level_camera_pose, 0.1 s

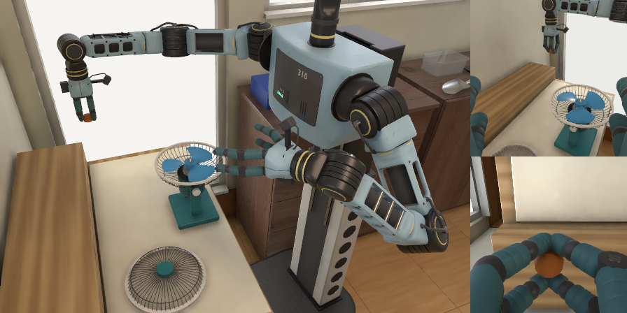R -452 628 1059, 0 100 0, 36 0 -93, 0, tips 19 -4 131, 19 7 131, -19 3 129, -19 -3 129. L 23 459 660, -77 15 62, 63 4 77, 112, tips 19 66 131, 19 -66 131, -19 -66 131, -19 66 131. Base. Camera 883, 1 59 81, 100 -2 0
R387657515500600500536500407000t500500500i500500500m500500500r500500500 L506615415423515562563504577112t500500500i500500500m500500500r500500500 B500500500

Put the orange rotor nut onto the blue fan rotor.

R393657512500600500553500415000t500509496i500486494m500490495r500510495
